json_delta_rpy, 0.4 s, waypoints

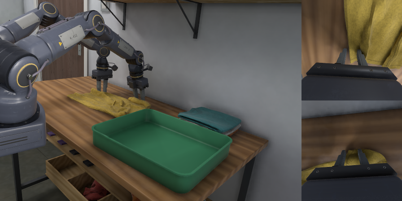R 683 -5 22, 24 2 -97, 8 -100 0, 39. L 590 216 18, -1 0 -100, -98 -19 1, 32. Base. Camera -84 -913 392, 65 70 -30, 75 -66 8

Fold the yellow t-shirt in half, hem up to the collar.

{"right": {"position": {"x": 0.1, "y": 0.5, "z": -2.0}, "grip": 0.34}, "left": {"position": {"x": 0.2, "y": -0.3, "z": -0.2}, "rotation": {"roll": 0.0, "pitch": -0.1, "yaw": 0.0}}, "base": {"forward": -0.4, "left": 0.0, "turn_left": 0.0}}
